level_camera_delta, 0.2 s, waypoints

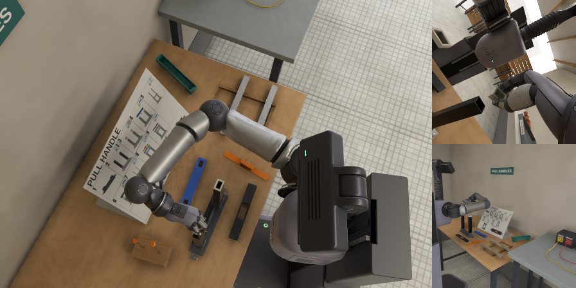R -38 1085 198, 29 90 -32, 90 -37 -23, 16, tips 12 25 105, 19 54 107, 4 55 106, -9 34 56. Base. Camera 1349, 1 93 37, 100 -1 0

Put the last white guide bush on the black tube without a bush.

R496520494501499503486t504526490i498484495m500493497r500500500 B500500500
